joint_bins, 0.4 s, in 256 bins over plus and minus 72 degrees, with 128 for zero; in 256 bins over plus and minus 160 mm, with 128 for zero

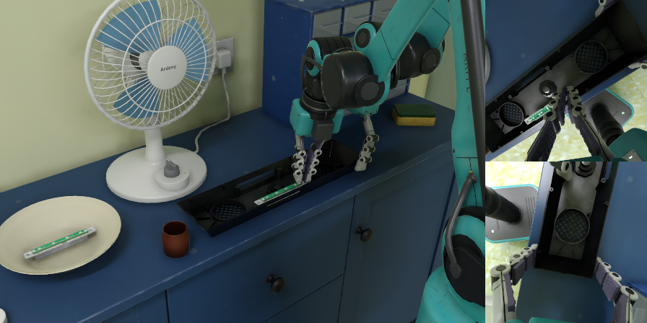R joints 26 28 157 14 91 -97, 406 -289 23, 8 23 -97, 95 -32 0, 100. L joints -41 29 145 -3 80 -1, 423 -146 50, 17 -8 -98, -67 -74 -5, 5. Torso joints 114. Camera 37 644 599, 48 -71 -52, -83 -56 0

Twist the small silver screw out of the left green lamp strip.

128 128 128 128 128 128 210 124 131 125 118 135 195 0 128
